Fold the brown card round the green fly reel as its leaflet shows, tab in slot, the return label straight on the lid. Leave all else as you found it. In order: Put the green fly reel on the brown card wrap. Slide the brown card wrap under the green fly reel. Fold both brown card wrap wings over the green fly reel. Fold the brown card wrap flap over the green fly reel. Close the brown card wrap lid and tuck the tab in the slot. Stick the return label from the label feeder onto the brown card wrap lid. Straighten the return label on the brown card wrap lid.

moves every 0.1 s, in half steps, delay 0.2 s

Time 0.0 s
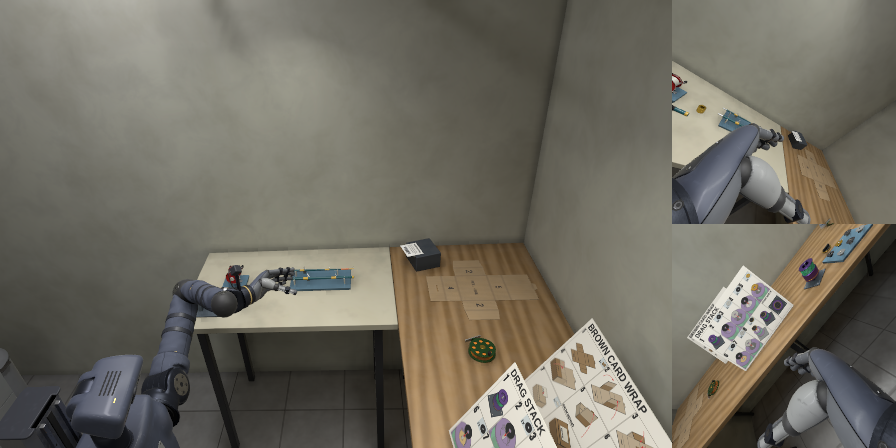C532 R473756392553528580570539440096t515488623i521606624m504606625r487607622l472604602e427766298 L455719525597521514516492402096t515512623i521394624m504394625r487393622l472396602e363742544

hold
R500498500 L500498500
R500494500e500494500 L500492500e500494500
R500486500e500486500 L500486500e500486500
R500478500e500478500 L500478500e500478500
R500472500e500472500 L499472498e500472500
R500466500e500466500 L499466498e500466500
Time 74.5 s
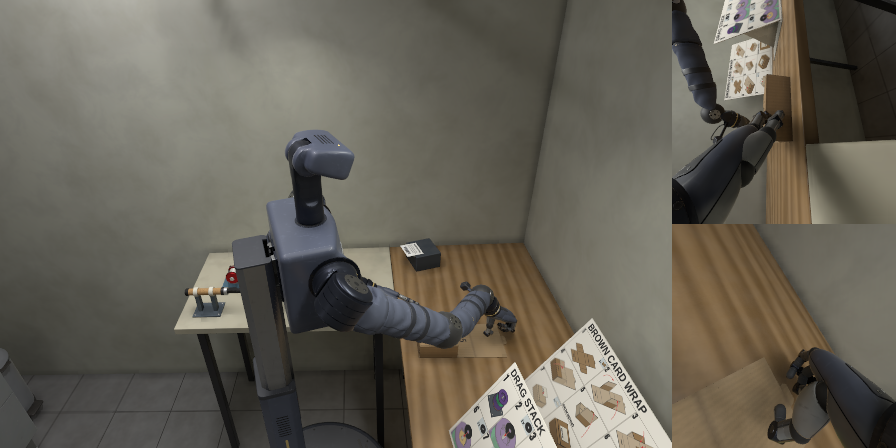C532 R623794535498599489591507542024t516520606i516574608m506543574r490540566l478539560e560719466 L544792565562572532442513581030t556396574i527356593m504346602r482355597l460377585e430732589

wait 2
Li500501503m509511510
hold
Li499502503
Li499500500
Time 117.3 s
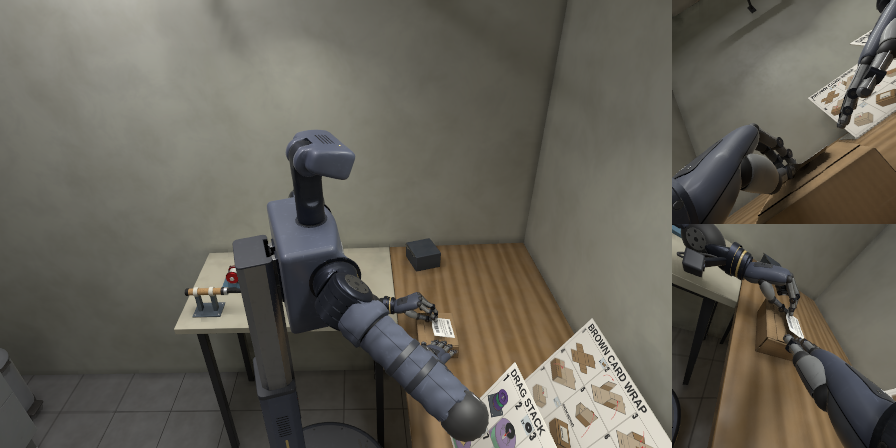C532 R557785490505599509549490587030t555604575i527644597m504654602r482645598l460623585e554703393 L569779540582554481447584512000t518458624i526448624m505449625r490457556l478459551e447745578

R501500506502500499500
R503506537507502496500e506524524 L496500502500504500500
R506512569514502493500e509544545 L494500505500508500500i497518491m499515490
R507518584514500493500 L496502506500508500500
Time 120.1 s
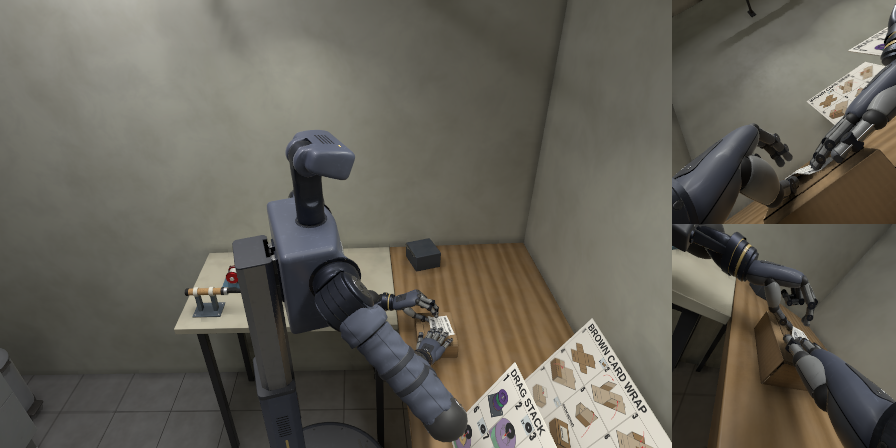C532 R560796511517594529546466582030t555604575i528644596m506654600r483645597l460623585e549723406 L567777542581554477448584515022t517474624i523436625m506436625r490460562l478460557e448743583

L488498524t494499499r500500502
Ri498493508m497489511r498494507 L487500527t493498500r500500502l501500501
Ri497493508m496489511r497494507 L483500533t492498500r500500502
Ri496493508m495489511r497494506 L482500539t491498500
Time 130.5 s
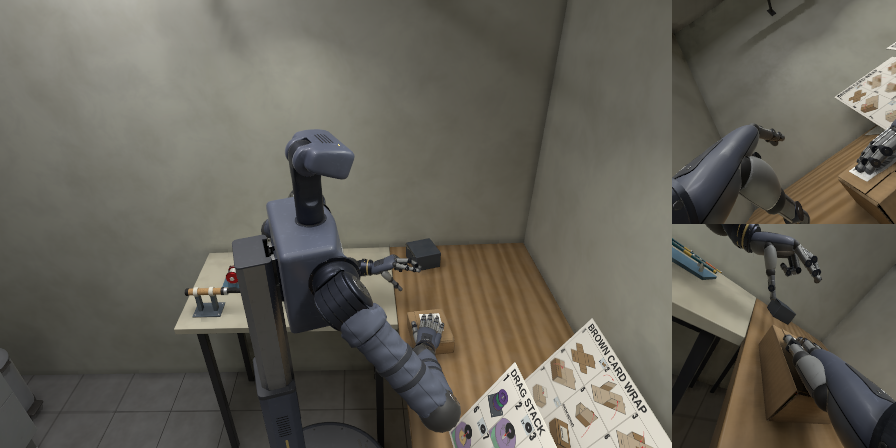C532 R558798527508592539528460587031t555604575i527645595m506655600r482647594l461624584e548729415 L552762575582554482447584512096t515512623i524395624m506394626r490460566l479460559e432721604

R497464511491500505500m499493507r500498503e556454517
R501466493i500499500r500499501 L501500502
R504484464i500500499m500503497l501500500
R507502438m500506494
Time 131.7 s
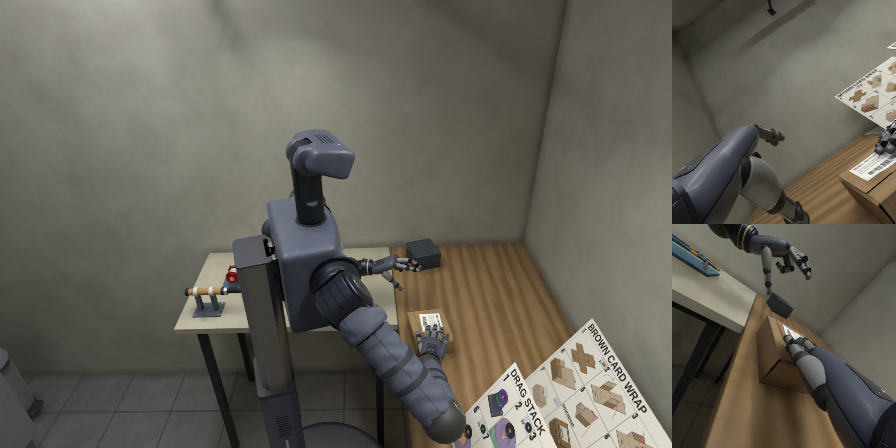C532 R560796514507593537529463588030t555604575i527643596m505654601r482646596l461621587e548723404 L552762575582554482447584511096t515512623i524395624m506394626r490460566l479460559e432721604

Ri500499502m499497504l498500498
R502510495i500498503l497500499
R498496501m499495506l497500499
R496480506r500497504l497500498
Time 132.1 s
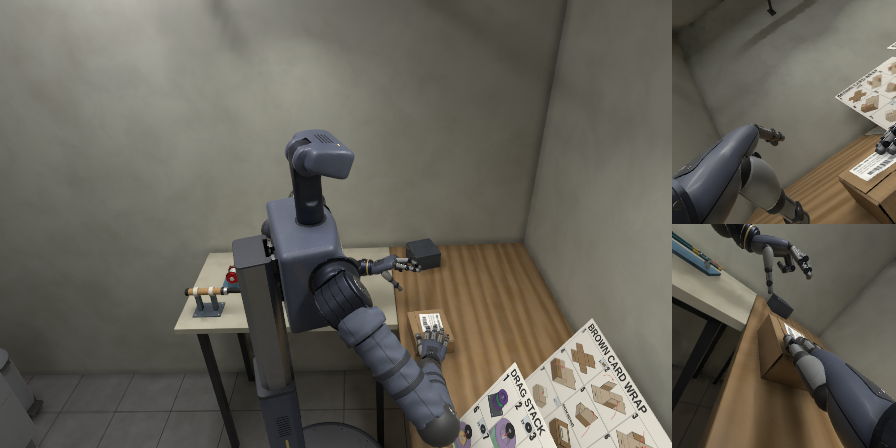C532 R560798513508592538528462588032t555604575i527645595m505656598r483647594l462624585e545725403 L552762575582554482447584511096t515512623i524395624m506394626r490460566l479460559e431721604

R499464507496500505500m499495505r500497504l498500498e547458509
R499462503496500505500r500499502l500500499e546456506
R500478500m500501499r500500499l501500500e526474502
R497494499498500501500i500500499m501503497e508492503
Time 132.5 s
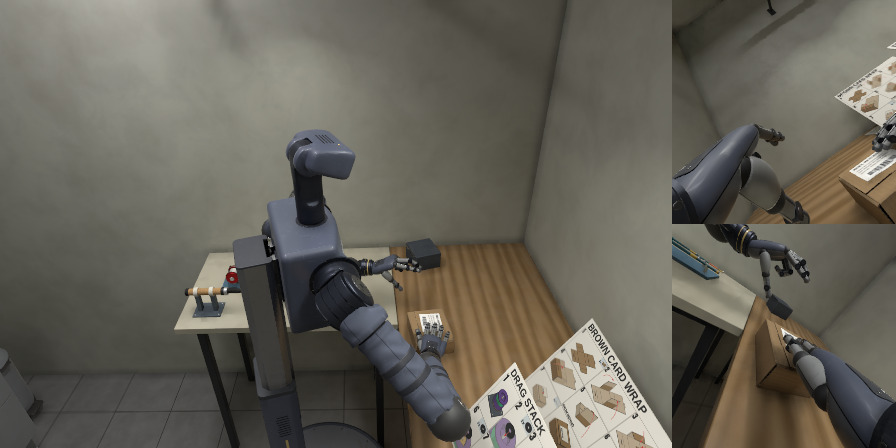C532 R560792514506593536529464589028t555604575i527643597m504651605r482644598l459622587e550721404 L552762575582554482447584512096t515512623i524395624m506394626r490460566l479460559e432721604

Rl501500499e503498501
hold
R503490487496502502500l500501499
R509464455489506501500l499503496
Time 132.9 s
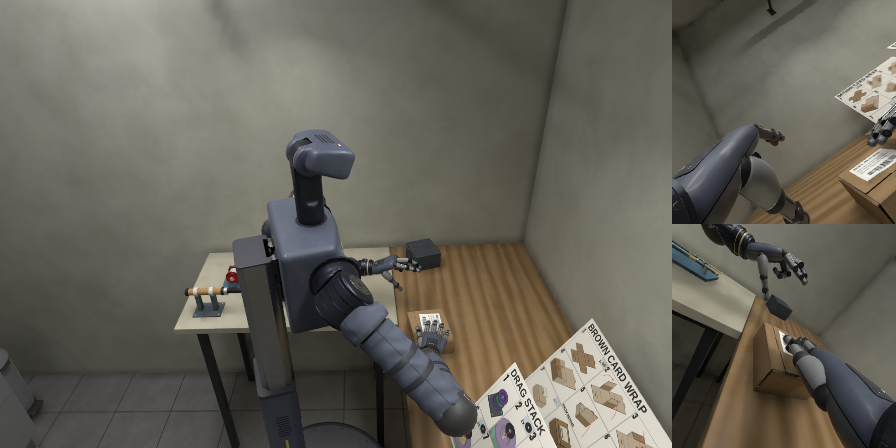C532 R559791514506594535529465589029t555604575i527643597m505653602r482644597l461619590e553717404 L552762575582554482447584512096t515512623i524395624m506394626r490460566l479460559e432721604

R514442426483510502500r500500501
R514434412481510503500l500500499
R514434412481510503500l500503496
R515434414479512504500
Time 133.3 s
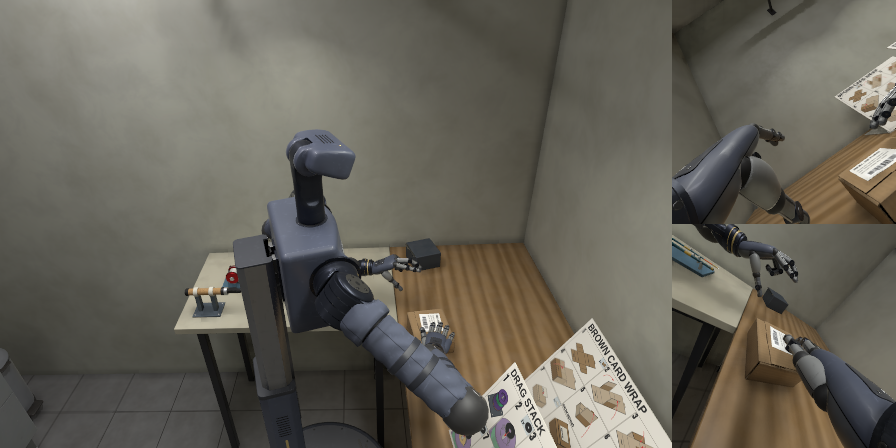C532 R561782503506596526534473590029t555604575i527643596m505653602r482645597l461619589e556708398 L552762575582554482447584511096t515512623i524395624m506394626r490460566l479460559e431722604

R512444427481510503500l499504495
R507468461
Rr500500499
R500500500
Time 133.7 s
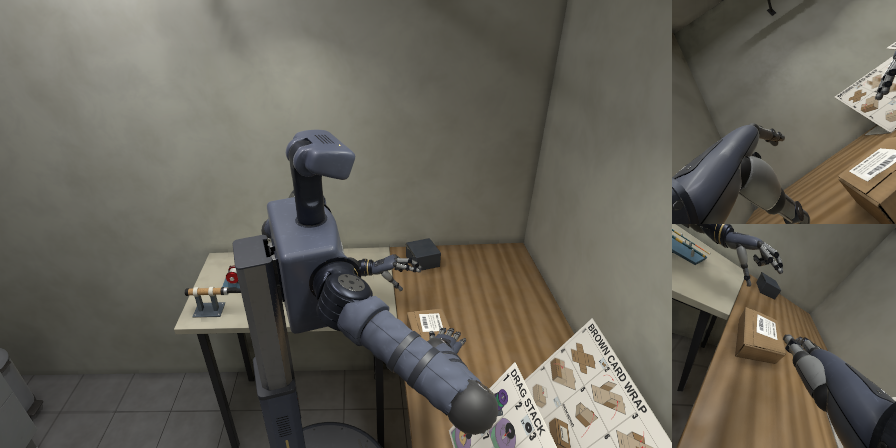C532 R564770486506599514541485590029t555604575i527643596m505653602r482644598l461620589e556689387 L552762575582554482447584512096t515512623i524395624m506394626r490460566l479460559e432722604

hold
hold
hold
R487514540502496499500e525522536
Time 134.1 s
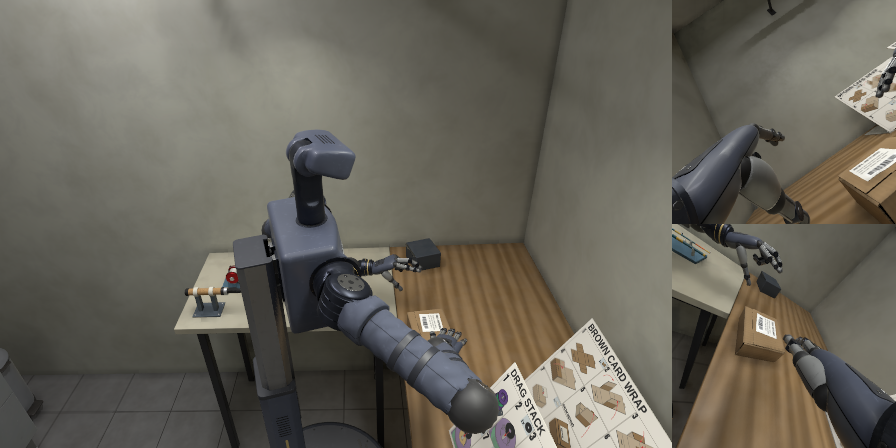C532 R564769485506599513541486590029t555604575i527643596m505653602r482644597l461620589e555687386 L552762575582554482447584511096t515512623i524395624m506394626r490460566l479460559e431722604

R474530581503492501500e544550574
R467536602504490503500e548560590
R467536602504490503500
R466534600503490501500
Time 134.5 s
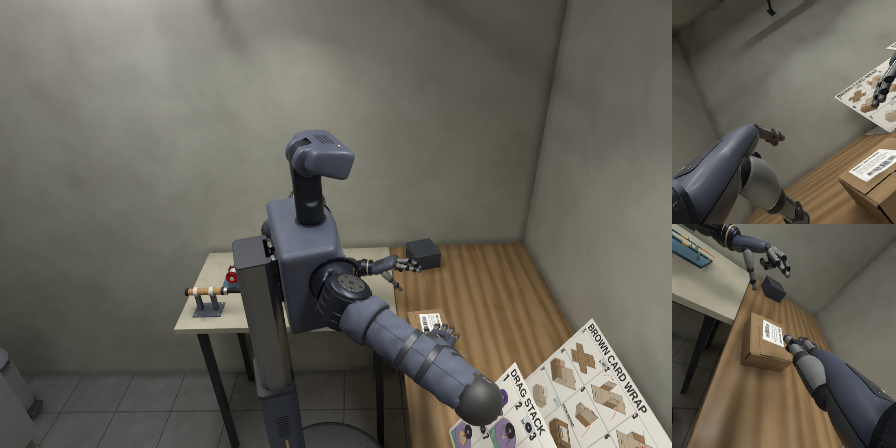C532 R560773496505599514538485591029t555604575i527643596m505653602r482644597l461620589e560692393 L552762575582554482447584512096t515512623i524395624m506394626r490460566l479460559e432721604

R466536596504490500500
R472548586504492500500e506556587
R479558574
R489550544502498499500
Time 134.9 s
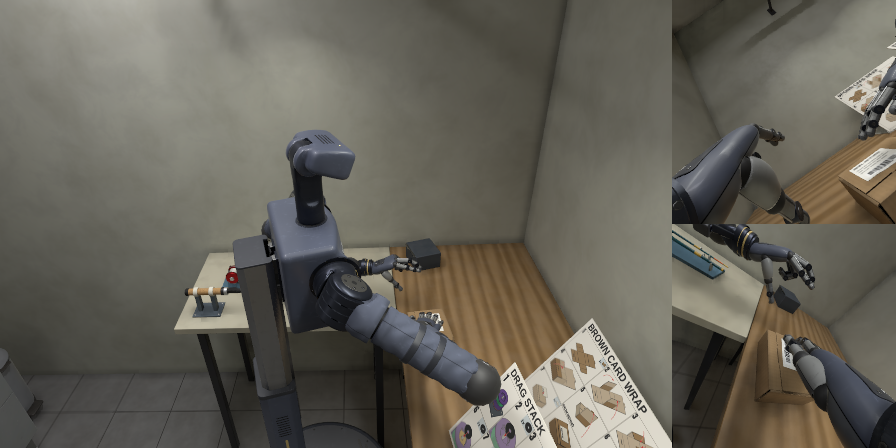C532 R553781517503599517531483593029t555604575i527643596m505653602r482644597l461620589e567705413 L552762575582554482447584512096t515512623i524395624m506394626r490460566l479460559e431722604

R496534513
R502524495
R503520489
R503518489
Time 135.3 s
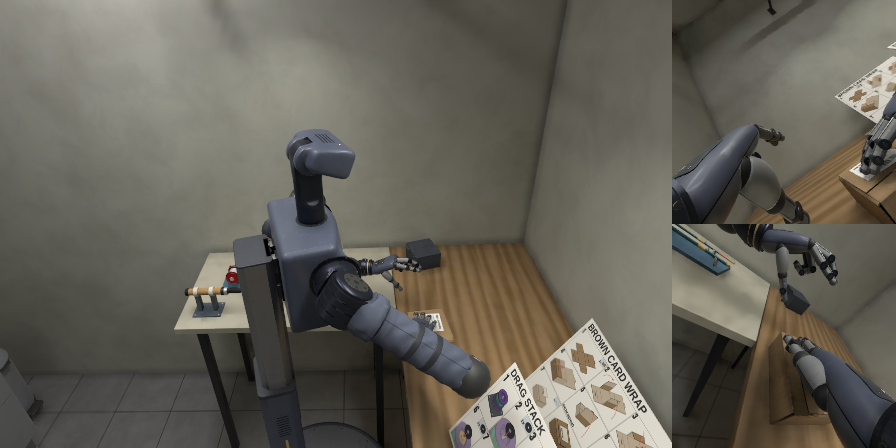C532 R551791525503598518530482594030t555604575i527643596m505654602r482644597l461620589e565713424 L552762575582554482447584511096t515512623i524395624m506394626r490460566l479460559e432721604

R504516491498500501500m499497504r500501500
R503514492m498496505r499501500
Ri500500501r499499502
Ri500499502m498495507r500497504l499503496
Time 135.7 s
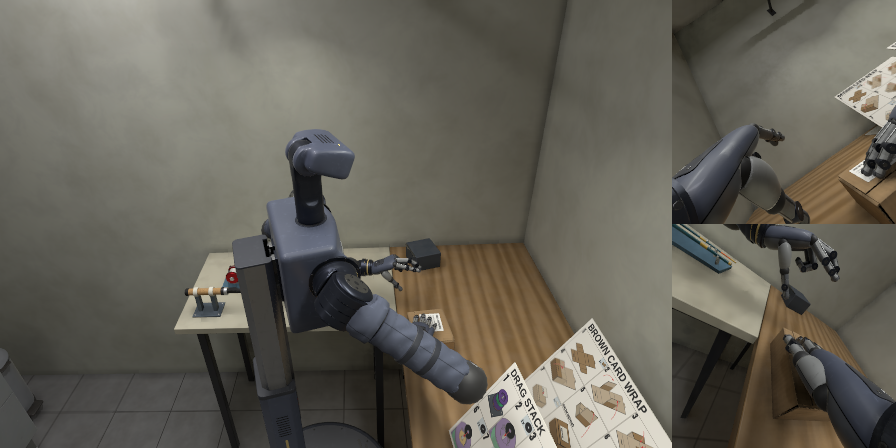C532 R552793524503598519529481594032t555604575i527644595m506657597r483647594l461621588e563715422 L552762575582554482447584511096t515512623i524395624m506394626r490460566l479460559e432721604

Ri500498503m498494507r500496505
R503506496r500495505l499503496
R499494503m497494507r500495505l500500499
R496482506m497492509
